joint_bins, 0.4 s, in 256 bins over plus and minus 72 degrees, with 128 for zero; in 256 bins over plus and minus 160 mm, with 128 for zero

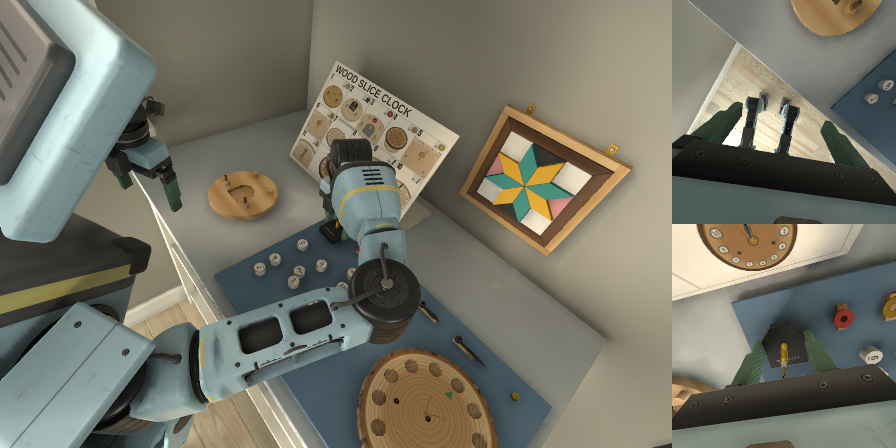R joints 137 51 -93 88 -84 94 -117, 589 -333 33, 0 0 -100, -44 -90 0, 53. L joints 148 10 -76 107 -65 100 -78, 371 -17 161, 0 0 -100, 0 -100 0, 110. Torso joints 225. Base. Camera 62 -487 624, 66 20 -73, 41 -91 12

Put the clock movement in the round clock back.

134 118 131 127 133 135 137 100 128 128 128 128 128 128 128 255 130 128 128 128
